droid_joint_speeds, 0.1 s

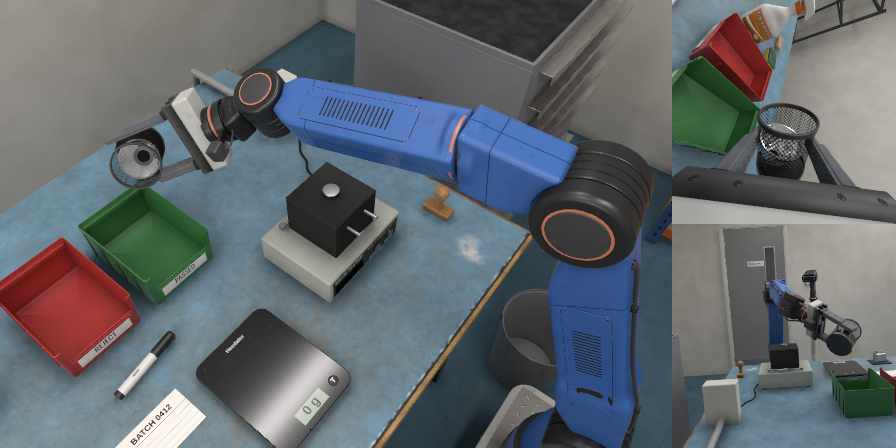R joints -7 15 86 65 35 31, 1133 182 225, 68 61 -40, 48 4 88, 78. Camera 436 483 893, 39 -48 -78, -78 -63 0

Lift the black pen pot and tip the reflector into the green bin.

[-0.07, 0.16, 0.05, 0.10, -0.34, -0.55, 0.46]
